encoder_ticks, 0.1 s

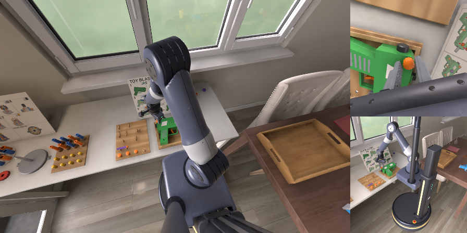R joints -24 45 101 0 34 -97, 428 165 824, 1 0 -100, 86 52 1, 29. Torso joints 507. Base. Head -13 58. Camera 8 139 1519, 52 -12 -85, -23 -97 0
1774,2558,3195,2044,2433,948,29,507,0,0,2048,1899,2707

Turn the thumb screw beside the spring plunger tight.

1776,2559,3194,2050,2434,600,29,507,0,0,2048,1899,2707
